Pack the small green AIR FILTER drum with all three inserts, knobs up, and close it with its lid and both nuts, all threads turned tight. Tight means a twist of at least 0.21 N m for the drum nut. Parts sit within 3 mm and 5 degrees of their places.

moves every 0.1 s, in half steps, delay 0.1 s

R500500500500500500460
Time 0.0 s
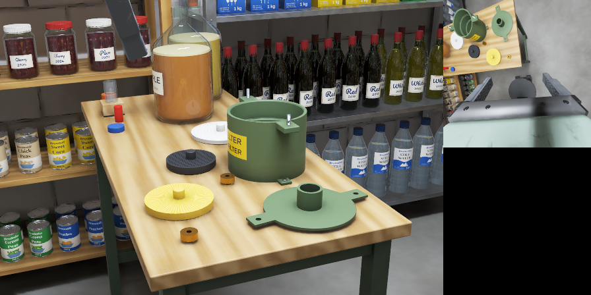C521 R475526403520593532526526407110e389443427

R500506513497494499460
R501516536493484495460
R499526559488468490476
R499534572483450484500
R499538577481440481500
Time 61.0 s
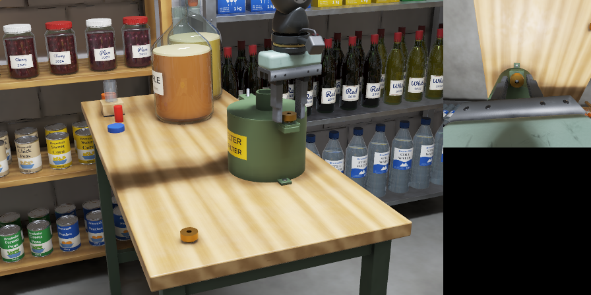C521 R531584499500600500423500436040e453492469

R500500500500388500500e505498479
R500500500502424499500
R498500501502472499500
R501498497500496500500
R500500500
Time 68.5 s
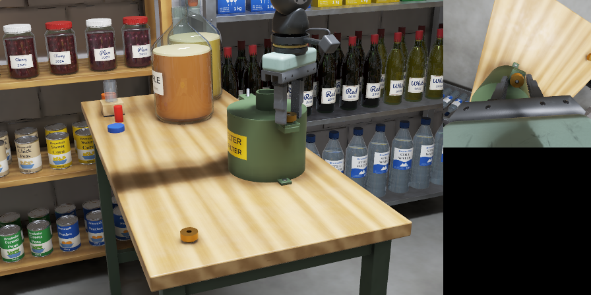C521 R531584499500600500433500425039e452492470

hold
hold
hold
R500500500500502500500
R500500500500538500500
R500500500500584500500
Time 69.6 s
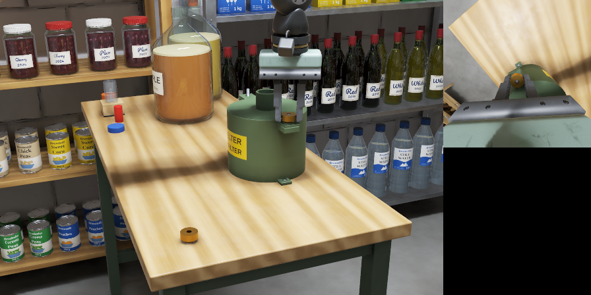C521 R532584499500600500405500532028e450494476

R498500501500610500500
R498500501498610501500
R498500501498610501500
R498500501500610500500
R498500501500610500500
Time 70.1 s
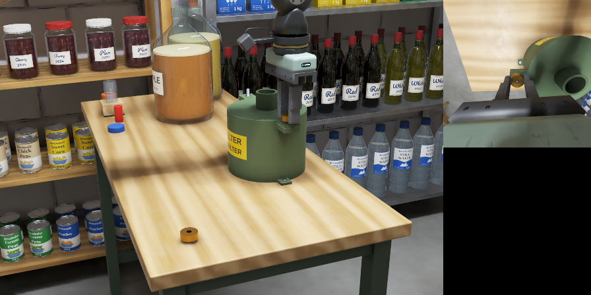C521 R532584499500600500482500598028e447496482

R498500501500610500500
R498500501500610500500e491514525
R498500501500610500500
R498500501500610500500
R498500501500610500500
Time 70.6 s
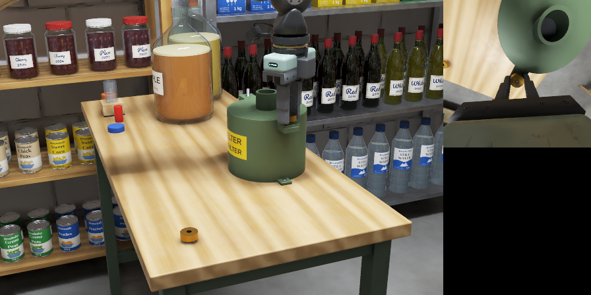C521 R532584499500600500570500571028e446499487

R498500501500608500500
R498500501500598500500
R498500501500586500500e496516518
R498500501500572500500
R498500501500558500500
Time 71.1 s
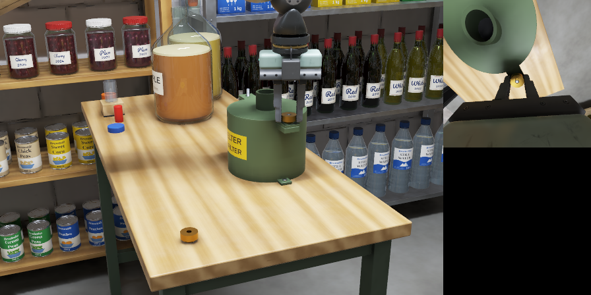C521 R532584499500600500598500481028e444504492

R498500501500550500500
R498500501500546500500
R498500501500544500500
R498500501500544500500
R498500501500546500500
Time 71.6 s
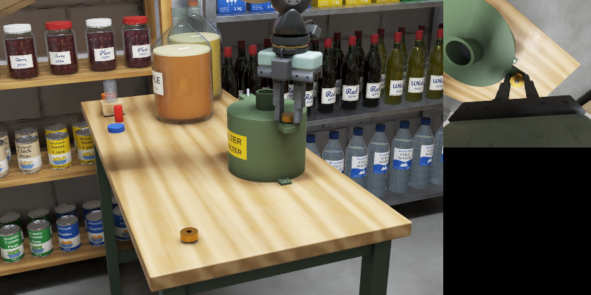C521 R532584499500600500580500441028e443505494

R498500501500546500500
R498500501500534500500
hold
hold
R498500501501518502500
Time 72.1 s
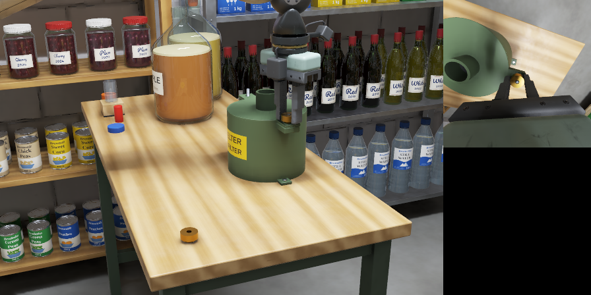C521 R532584499501600500565499424029e443506494

R498500501501532502500
R498502501500536500500e497510508
R498502501500534500500
R498502501500522500500
hold
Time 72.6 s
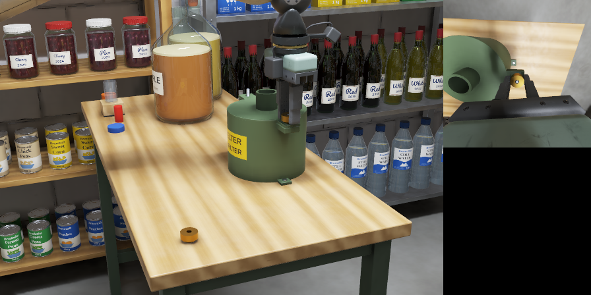C521 R532584499500600500542500409028e443507495

hold
R500500500
hold
hold
hold
R500500500500500500524
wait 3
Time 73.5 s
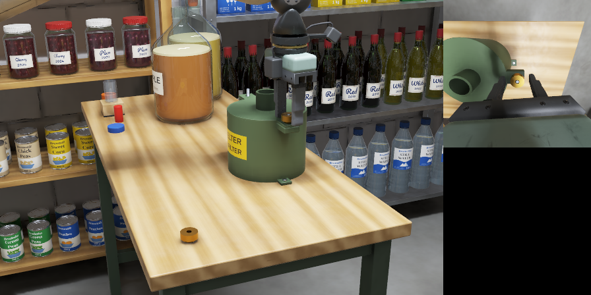C521 R532584499500600500541500409052e443507495

R500498500
R496480497499490498500
R492456493498478496500
R481444481489458492500
R468444469480436488500
R458454463478424489500
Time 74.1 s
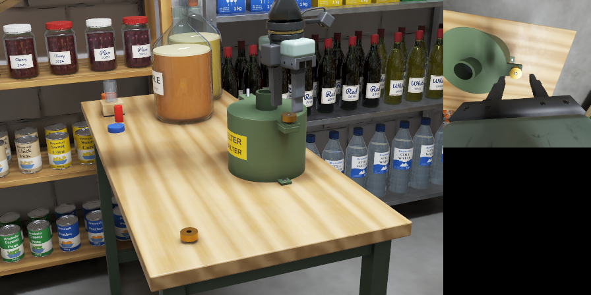C521 R529574496506600495562492422052e434497498

R455468456479420491500e430434514
R453484452478418493500
R450494452479418495500
R449500450480418497500
R449504450478418498500
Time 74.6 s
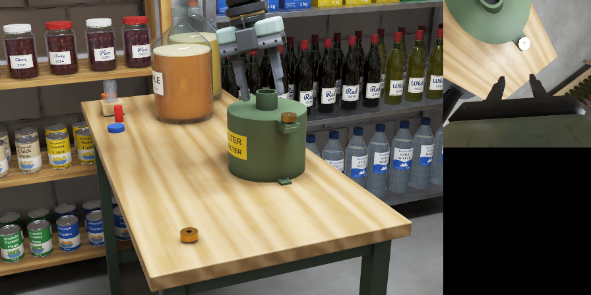C521 R516568483522597487597476490052e417477495

R450510452478418498500
R452514451479418499500
R452516451477418499500
R450520452477420499500
R451524453478420498500
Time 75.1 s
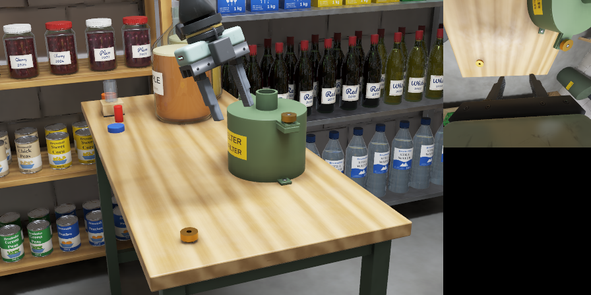C521 R502572469535593490572480566052e411460477

R454526452478420496500
R460526458479430495500
R467526467485444497500
R474528471487450498500
R475528474489454497500
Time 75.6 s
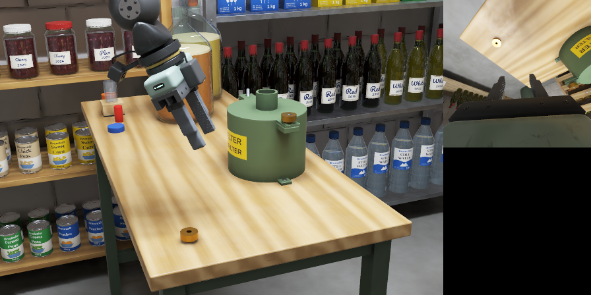C521 R492579457543590499515494599052e415453454

R479526477493458495500
R483526480493462495500
R483526480493464495500
R480532479495458494500e528512436
R477540474499452494500e536522418
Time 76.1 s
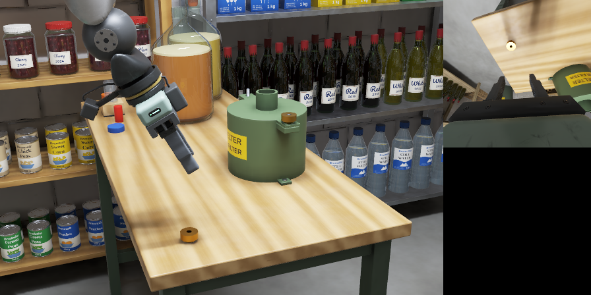C521 R487586452546589508479502598052e420453438

R477544478503454494500
R484538481508466494500
R489526488508480498500
R495512494504492500500
hold
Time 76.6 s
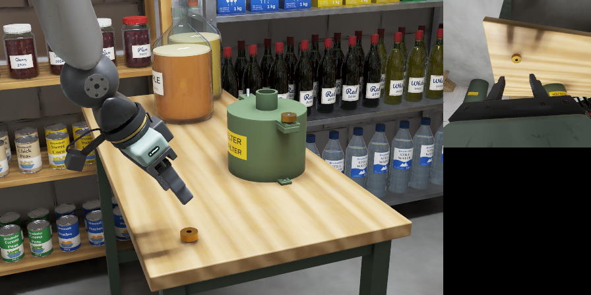C521 R482596446544585528446500584052e430461416

hold
hold
R506522503491500514500
R513546507483500529500
R514556510477500539500
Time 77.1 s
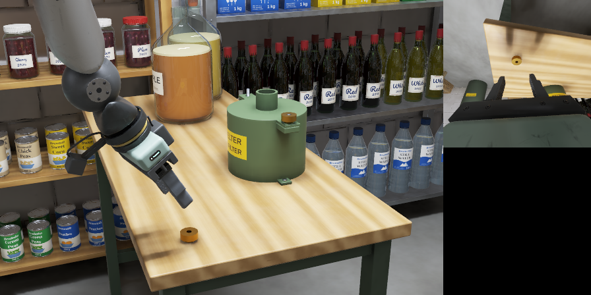C521 R483600446538589524446500584052e434463420

R511554508473500543500
R508550507473500543500
R506548503476502537500
R503540501485502524500
R501532502494500510500
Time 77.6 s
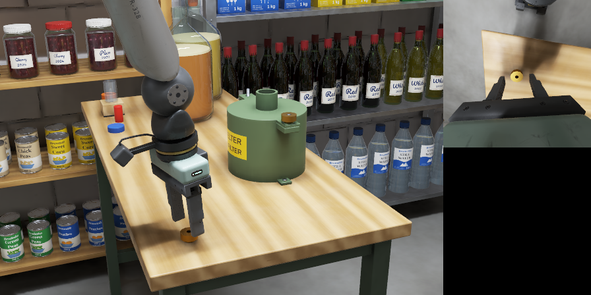C521 R485613448505600503446500584052e446473431

R499518498497500504500
hold
hold
hold
R500500500500500500460
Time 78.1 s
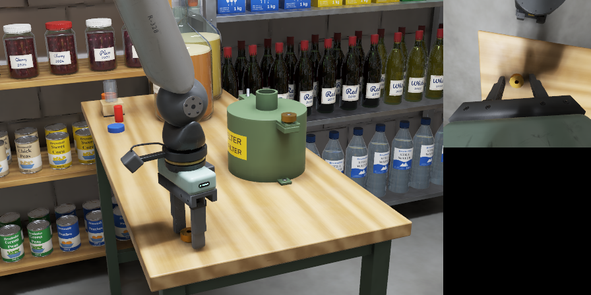C521 R485617448500600500446500584052e450477433

R500500500500500500460
R500500500500500500460
R500500500500500500490
R502486504500498500490
R503462510500498500490
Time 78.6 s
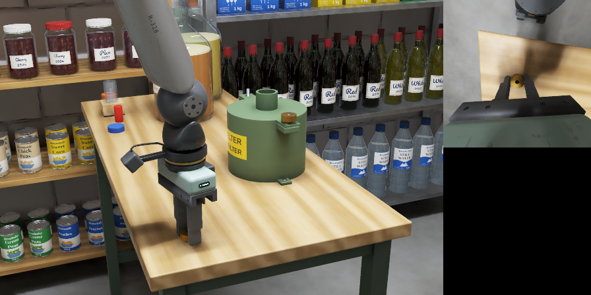C521 R485616449500600500446500584029e449476433

R508438525500494500500
R517422550500490500500
R524414573500488500500
R526416585500486500500
R529424591500484500500
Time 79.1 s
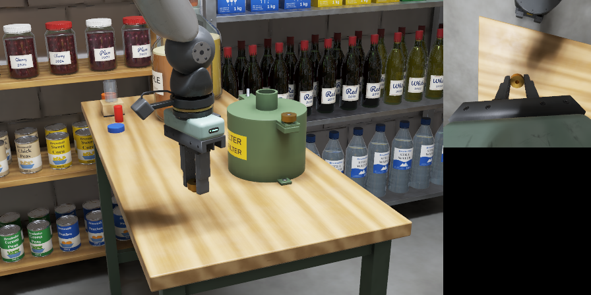C521 R490595464500600499438500579029e440466436

R531430594500484500500
R533436598500484500500
R532440601500484500500
R533446602500484500500e514516531
R534448604502484499500e520524535
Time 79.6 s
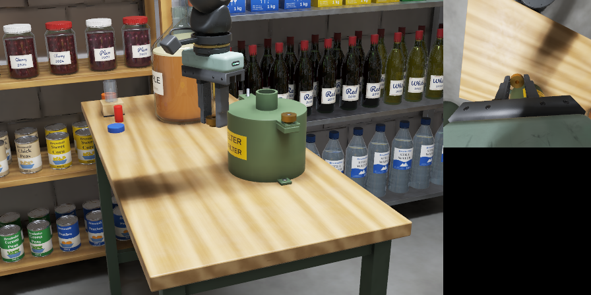C521 R498577492500600499427501568029e440467446

R535450606502482499500
R534452609500482500500
R536456608500484500500
R537460609500484500500
R537466609500482500500
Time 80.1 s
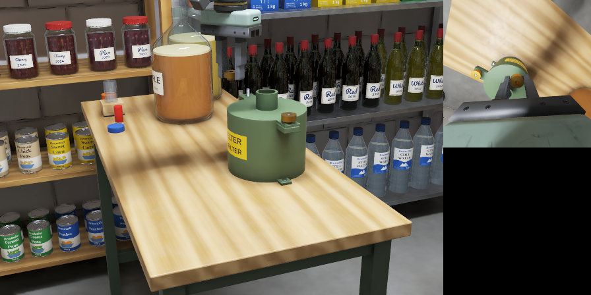C521 R507564522499600499416500555029e446479462

R537476609502482499500
R535494601501486497500
R529516586501488497500
R521536561502490499500
R514548531
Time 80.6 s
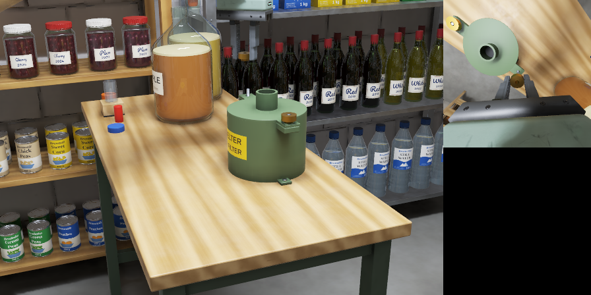C521 R514566547499600499410500543029e450503484

R506548512
R502538504
R502522499
R502508499
hold
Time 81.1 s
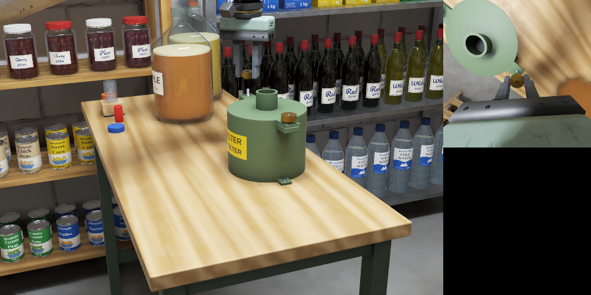C521 R514574549500600500410500543029e451508485

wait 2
R500500500
R500504500
R502508499
R501510497
R499510498
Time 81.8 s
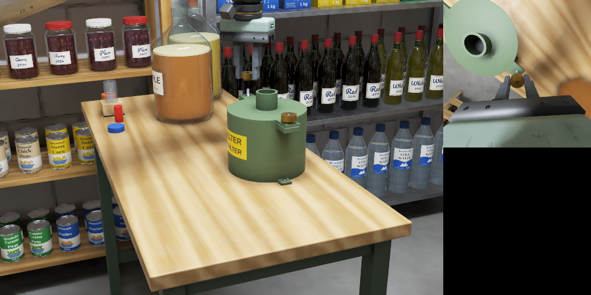C521 R515576549500600500410500543029e451508485

R499510498
R500510500
R500510500
R500510500
R500510500
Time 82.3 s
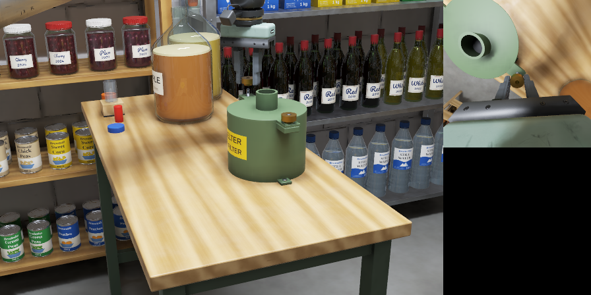C521 R515578549500600500410500543029e452509485

R500508500
R500508500
R500510500
R500510500
R500510500
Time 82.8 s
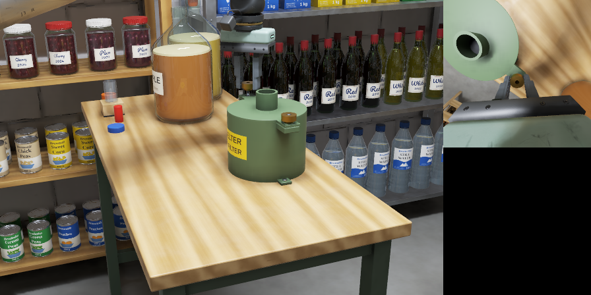C521 R515581549500600500410500543029e452510485

R500510500
hold
R500502500
hold
hold
R500500500500546500506
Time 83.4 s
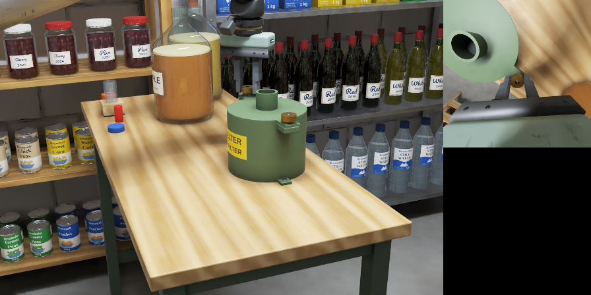C521 R515583549500600500410500543029e452510485

R500500500500592500500
R500500500500606500500
R501500502500608500500
R501500502500608500500
R501500502500608500500
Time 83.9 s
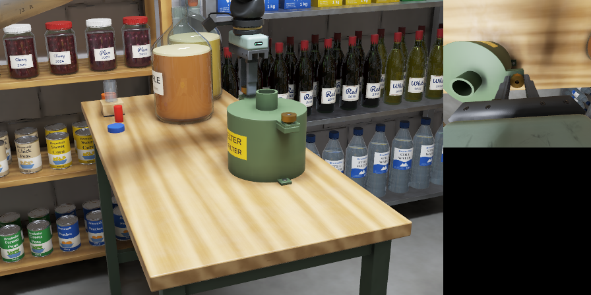C521 R514583549500600500484500599029e450510487

R500498500499608498500e497496504
R500498500499608498500
R500498500500608500500
R500498500500608500500
R500498500500608500500
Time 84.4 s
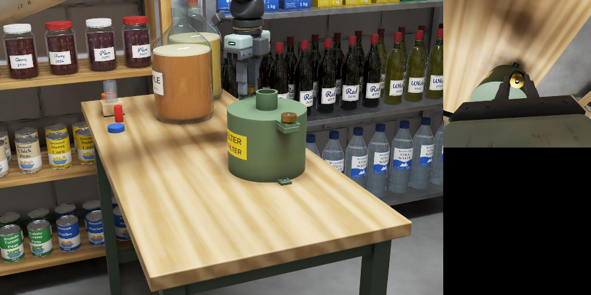C521 R515583549500600500577500563029e449509489

R500498500500608500500
R500498500500608500500
R500498500500608500500
R500498500499608498500
R500498500500600500500
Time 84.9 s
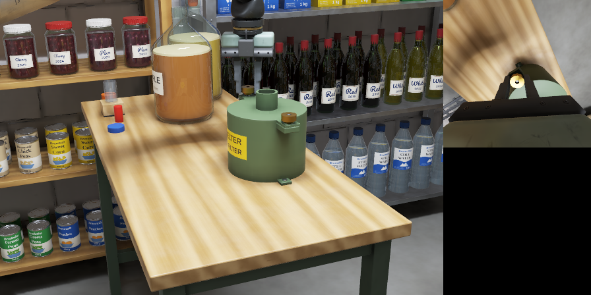C521 R515583549500600500594500465029e446508492

R500498500500562500500
R500498500500522500500
hold
hold
R500498500500500500511
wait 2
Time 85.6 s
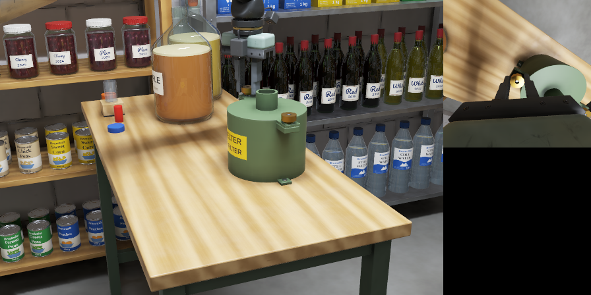C521 R515583549500600500580500441029e446509493

hold
hold
hold
R500502500500492500500
R500502500500450500500
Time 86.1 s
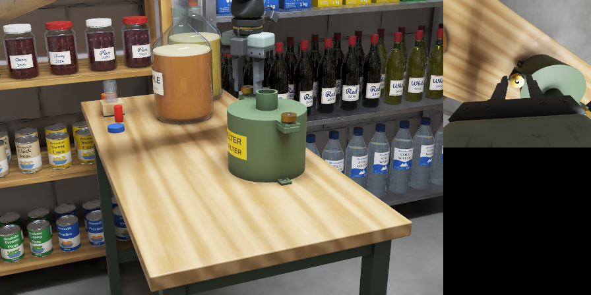C521 R515583549500600500581500441040e446508493

R500500500500406500500
R500500500500390500500
R500500500500386500500
R500500500500384500500
R500500500500386500500
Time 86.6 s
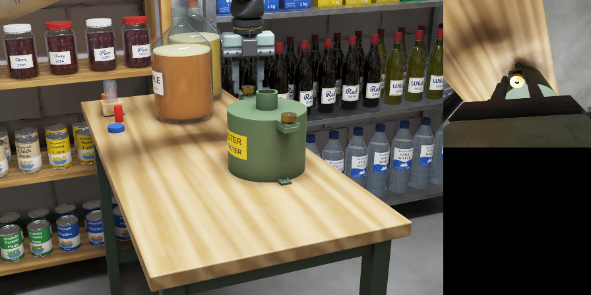C521 R515583549500600500596500529040e447509490

R500500500500386500500
R499500498500384500500e512500485
R499500498500386500500
R500500500500386500500
R499500503500384500500
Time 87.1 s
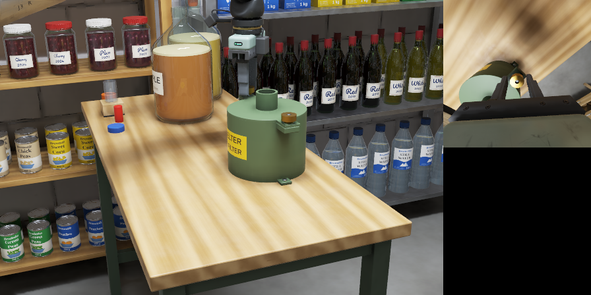C521 R515583549500600500517500598040e450509487

R500500500500386500500
R501500497500386500500
R500502500500384500500
R500502500500386500500
R500500500500386500500
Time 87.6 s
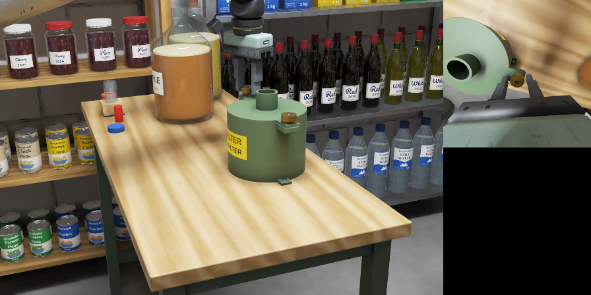C521 R515583549500600500419500559040e452510485

R500498500500384500500
R500500500500384500500
R500500500499386498500
R500500500499386498500
R500500500500386500500e512512489
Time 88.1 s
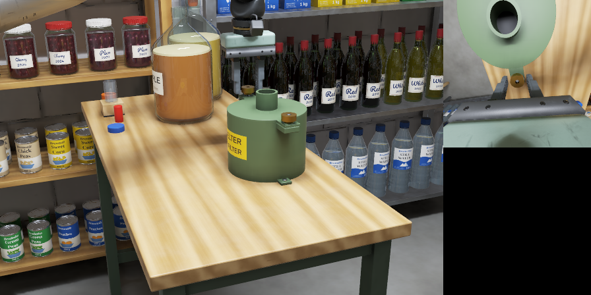C521 R515583549500600500411500454040e454511483

R500502500500386500500
R500500500500386500500
R499498503500384500500
R500500500500384500500
R502502499500394500500
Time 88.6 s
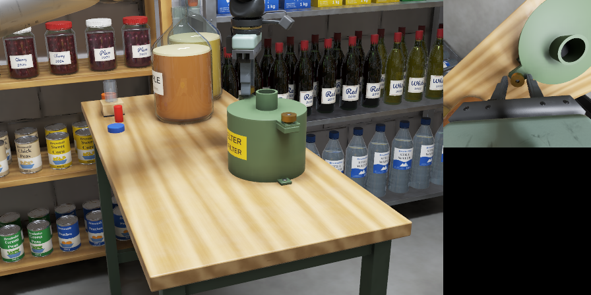C521 R514583549500600500490500401040e455513481

R500500500500434500500
R500500500
hold
R500500500500500500500
R500500500
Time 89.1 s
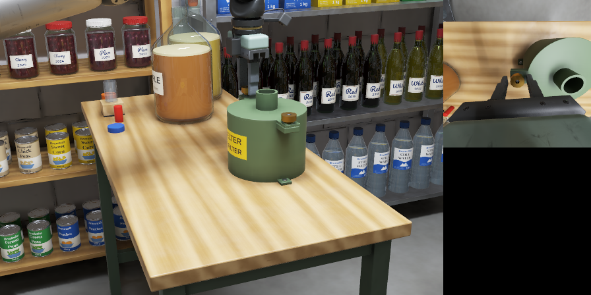C521 R515583549500600500540500409040e456514481

hold
R500500500500500500485
hold
hold
hold
R500500500500510500500
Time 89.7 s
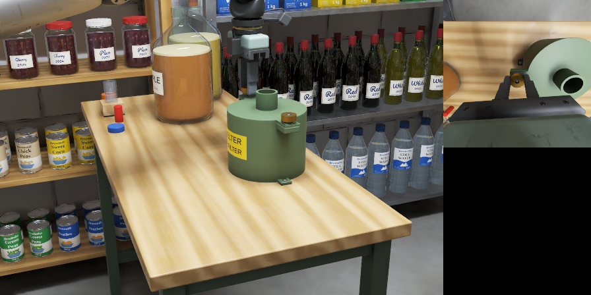C521 R515583549500600500541500409029e456514481

R500500500500550500500
R500500500500592500500
R500500500500610500500
R500500500500614500500
R498500501500616500500
